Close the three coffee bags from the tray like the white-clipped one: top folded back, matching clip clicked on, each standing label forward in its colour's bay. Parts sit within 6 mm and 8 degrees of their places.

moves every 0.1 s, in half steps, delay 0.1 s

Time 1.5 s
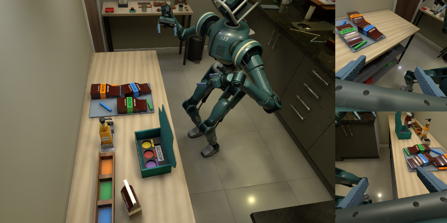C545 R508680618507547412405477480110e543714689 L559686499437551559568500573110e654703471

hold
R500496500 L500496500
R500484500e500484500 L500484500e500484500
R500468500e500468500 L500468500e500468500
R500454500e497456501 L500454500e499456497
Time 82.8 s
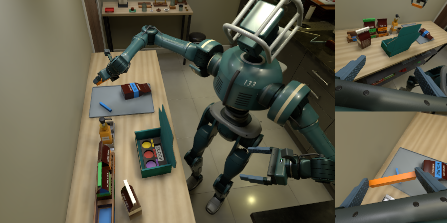C545 R427670474445571544562499578103e480634521 L573662351423551539545500589110e672678351

R521466399498472499500
R521470395497470501500e485474445
R522480393499470502500e487474444
R524488392499470502500e488482442
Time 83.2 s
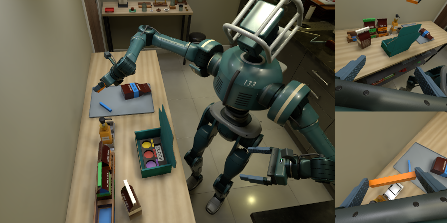C545 R432664451436571530544500590103e477628508 L573662351423551539545500589110e672679351

R524500392499468502500e489488438
R522510393499468504500e491492439
R523524395499470504500e493498440
R523536400500472504500
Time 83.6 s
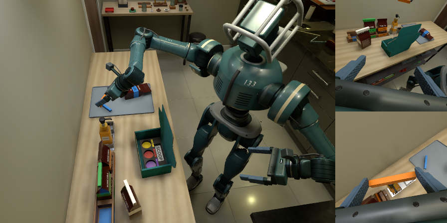C545 R438667424429569513519501598103e475626494 L573662351423551539545500589110e672678351

R521548405500472504500
R520560409500474504500
R519568417500476504500
R518572424502476505500
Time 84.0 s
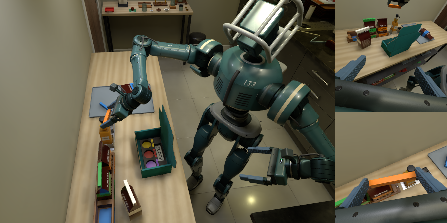C545 R442678407426567501502501600103e475631480 L573662351423551539545500589110e672678351

R516572431502478507500
R515568439500482506500e506530451
R511556453499486504500e507522460
R509542465499490502500
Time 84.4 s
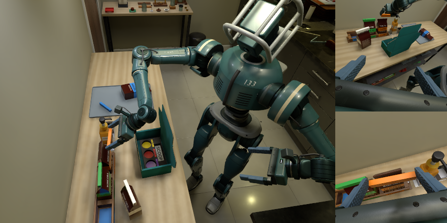C545 R445693393424564491488500599103e476638470 L573662351423551539545500589110e672678352

R505522482500494500500
R502506494
hold
hold
R475504499
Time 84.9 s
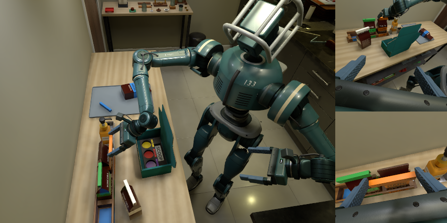C545 R446696391424564489486500599103e476639468 L573662351423551539545500589110e672678351

R451510499
R447514499
R458518499
R475524499499498502500
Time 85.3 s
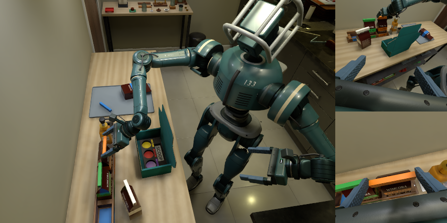C545 R436699390424564489486500599103e476641468 L573662351423551539545500589110e672678351

R492530499
R500534500
R502538501
R502542501
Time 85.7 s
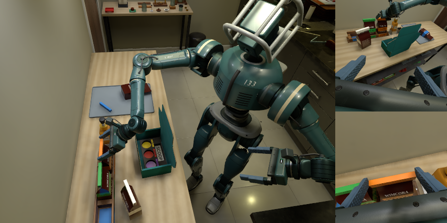C545 R435704390423563488486501599103e476644467 L574662351423551539545500589110e672678352

R500554500
R500556500
R500552500
R500536500
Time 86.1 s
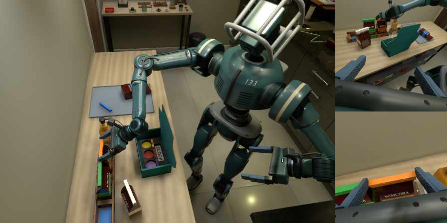C545 R435704390421559488486501599103e477646467 L574662352423551539545500589110e672679352

R500518500e499490502
R500500500e499484504
R502486501
R502482501
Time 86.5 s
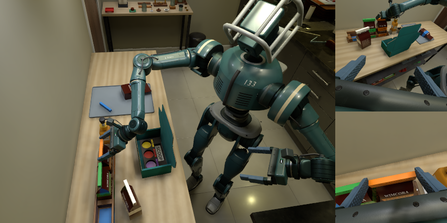C545 R435704390423563488485501599103e476643468 L573662351423551539545500589110e672679351

hold
hold
hold
R500510500
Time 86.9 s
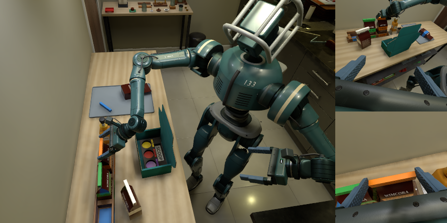C545 R435702390424564488485500599103e476643468 L573662351423551539545500589110e672678351

R500520500500500500510
R500516500
hold
hold
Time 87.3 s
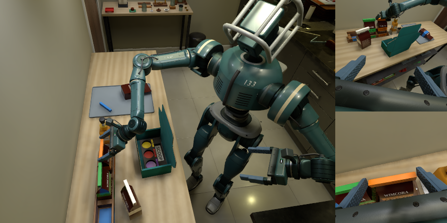C545 R435705390424564488485501599110e476644467 L573662351423551539545500589110e672678351

R502496501
R508474501
R512450507500500500497
R518434526501500498500
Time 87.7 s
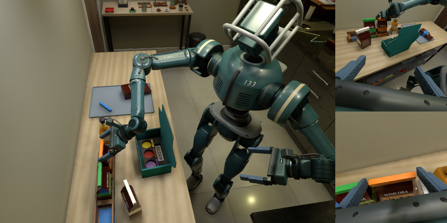C545 R436701391424564488485500599110e476641469 L573662351423551539545500589110e672678351

R517430551501498498500
R515434572501496498500
R513442584501496496500e495466592
R513450590501496496500e501468603
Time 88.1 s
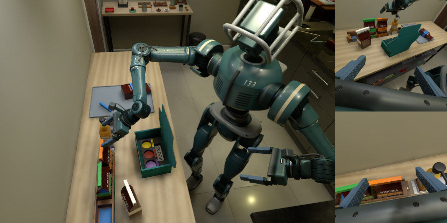C545 R439686403425564487483500599107e474633486 L573662351423551539545500589110e672679351

R513454595501496496500
R514462597501496496500
R513472599501494496500
R514484604501494496500
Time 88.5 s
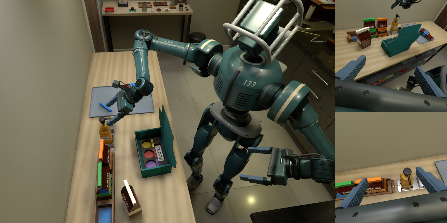C545 R442676424426566484479500598107e477632510 L573662351423551539545500589110e672679351

R513494606501496496500
R514506604501496498500
R515514602501494498500
R514520604501494496500
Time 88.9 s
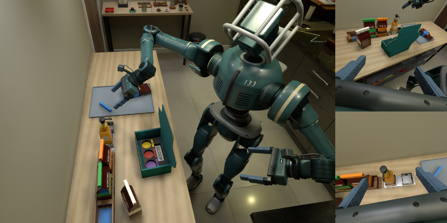C545 R445675447428567481475500597107e488639535 L573662351423551539545500589110e672679351

R515522602500494496500
R515526602
R515528602501496498500e612556577
R515530600501494498500
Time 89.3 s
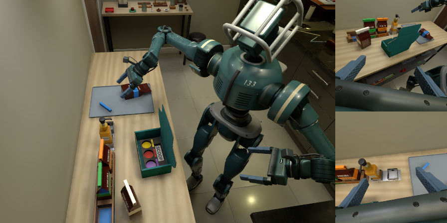C545 R448680470430568479471500596107e511651555 L573662351423551539545500589110e672679351

R514534597501494498500
R513542599501496498500
R514546597501496496500e614518526
R514550593501496498500e603510516
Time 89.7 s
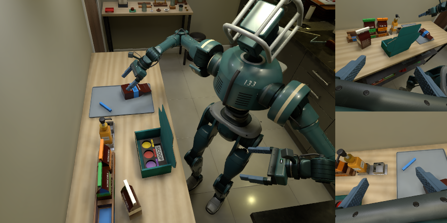C545 R451688491432569476467500594107e537657564 L573662351423551539545500589110e672678351

R513556590501496498500e591502509
R513560589501496498500
R512564586501494498500e556468504
R514568582e528436506
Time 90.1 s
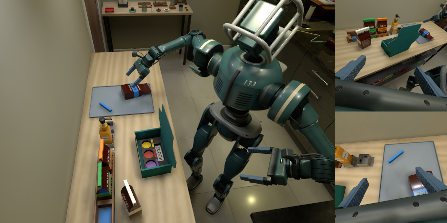C545 R454701511434570474463500593107e554654566 L573662351423551539545500589110e672678352

R512570580501496498500e496408509
R513570573501496498500e471414502
R511566566501496498500e458432499
R508554557e467470498
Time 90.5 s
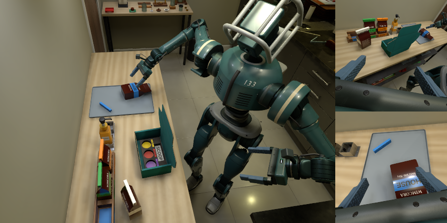C545 R456718529436572471460501591107e550637566 L573662351423551539545500589110e672678351

R504542545502498501500
R502524522
hold
hold
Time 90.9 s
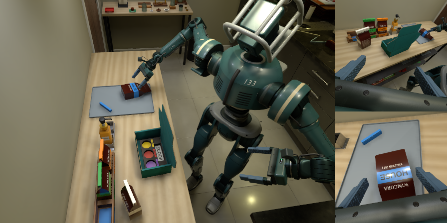C545 R457723535436571471459500591107e551641567 L573662351423551539545500589110e672678352

hold
R484510496
R471524491
R471536491
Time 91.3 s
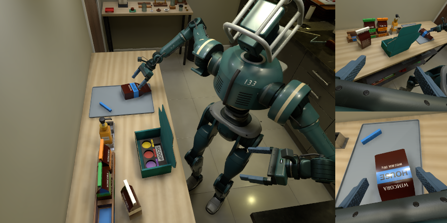C545 R454726534436572471459500591107e546641566 L573662351423551539545500589110e672678352

R477540493
R489544496500502500500
R498546499
R500544500
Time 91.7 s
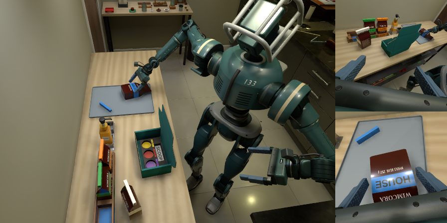C545 R451734533436572471459500591107e538645565 L573662351423551539545500589110e672678352

R500538500
R500522500
R502508501
hold
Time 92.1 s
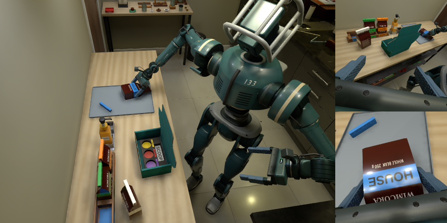C545 R450741533436571471460500592107e538650565 L573662351423551539545500589110e672678352

hold
R499498502500500500496
hold
R500500500500500500496
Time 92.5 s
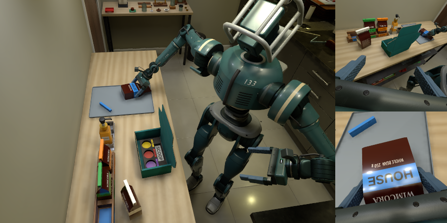C545 R451741534436572472460500592103e538651565 L573662351423551539545500589110e672678352

hold
R500500500500500500496
hold
R500500500500500500496
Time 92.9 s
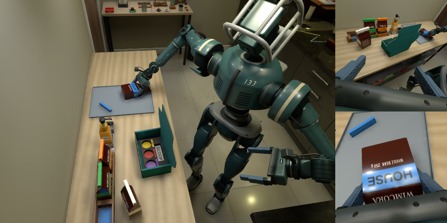C545 R451741534436572472460500592095e538651565 L573662351423551539545500589110e672678352

hold
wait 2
R500472500
R497444501502498501500
R488426508508496501500
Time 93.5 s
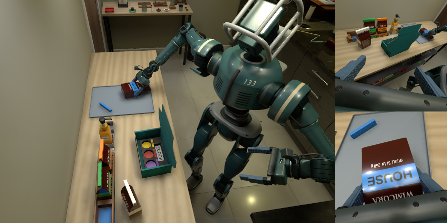C545 R450735534437572472459500591095e538645566 L573662351423551539545500589110e672678352

R478424519516494502500
R465446525525488501500e478450491
R457468535532486501500
R455478540533486502500
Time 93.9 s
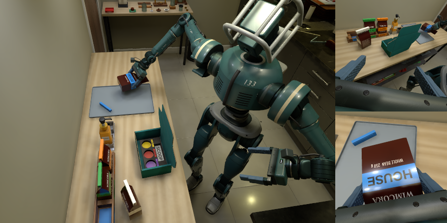C545 R444723539438576480452483586095e533633564 L573662351423551539545500589110e672679351

R456480541533484502500
R459482540534484500500
R462484537534484500500
R465486536533484498500
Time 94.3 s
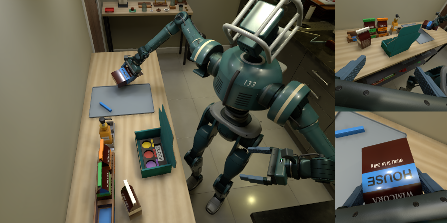C545 R434720547440580493442462572095e526631562 L573662351423551539545500589110e672679351

R470486534534484496500
R475488531532482495500
R478490530533482493500
R481492527531482491500
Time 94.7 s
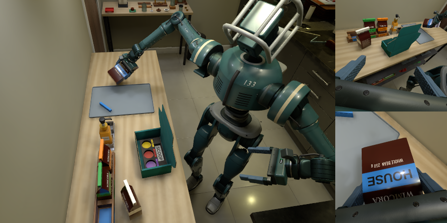C545 R429718554444582506432449552095e521630559 L573662351423551539545500589110e672679351

R484492526531482491500
R486494525531482491500
R488494525531484491500
R489494524531484491500
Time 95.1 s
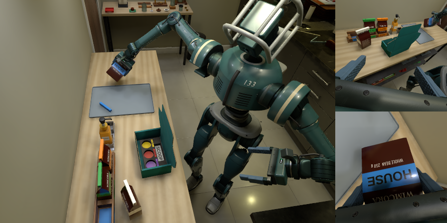C545 R425717560449584519422445530095e516630557 L573662351423551539545500589110e672679351

R489494524530482490500
R491496522530482488500
R495498519531484486500
R495498518531484486500
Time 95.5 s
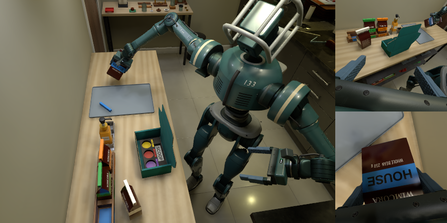C545 R423717565453582532414449506095e512631555 L573662351423551539545500589110e672679351

R498498516529482485500
R501498515529482485500
R503500514529484485500
R506502513530484484500
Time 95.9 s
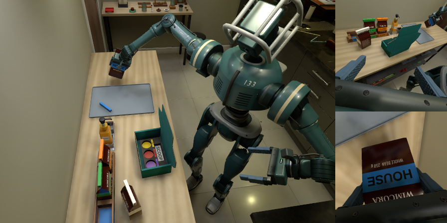C545 R423717568457579544410460484095e508632553 L573662351423551539545500589110e672679351

R509504510528484483500
R510506506527484480500
R513504505527484480500
R518506505527484480500
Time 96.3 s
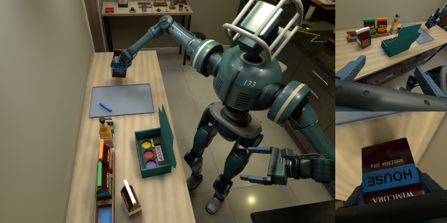C545 R425718570462574556409479465095e505633551 L573662351423551539545500589110e672679351

R518508503527486480500
R517508500524488481500
R515506499518490486500
R509502499510496491500
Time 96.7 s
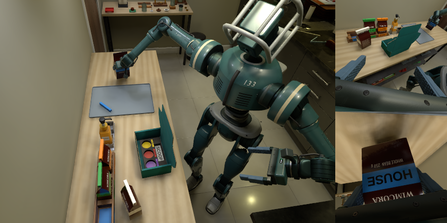C545 R429720571466567566411500454095e503634550 L573662351423551539545500589110e672679351

hold
R500498500500500500500
hold
R502502501
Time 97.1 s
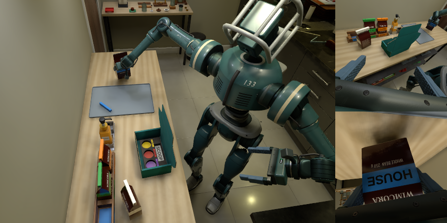C545 R429720571466567566411501454095e503635550 L573662351423551539545500589110e672679351

R502516501
R501530498
R501534498
R503534499
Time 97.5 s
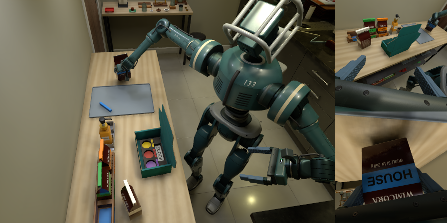C545 R430726571466567566411501454095e501638548 L573662351423551539545500589110e672679351

R502528501
R500522500500500500515
R500512500
R503506499
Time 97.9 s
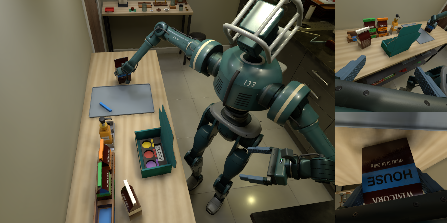C545 R430731571467567566411500455105e499640547 L573662351423551539545500589110e672679351

hold
R501498496
R508486486
R513470471
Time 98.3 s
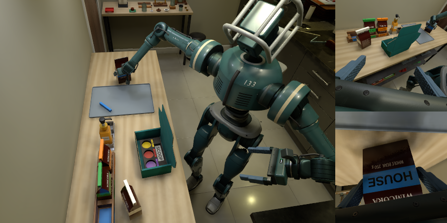C545 R431730570467567566411501454110e500640547 L573662351423551539545500589110e672679351

R519454462
R520444458e527472519
R514430469e533472521
R508420484
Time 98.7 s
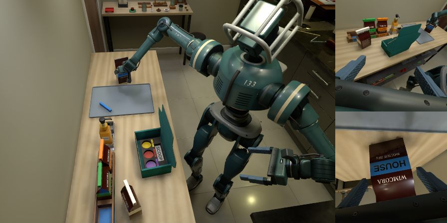C545 R434717562466567566411500454110e505633551 L573662351423551539545500589110e672679351

R504420495
R501426498500500500496
R500440500
R500454500
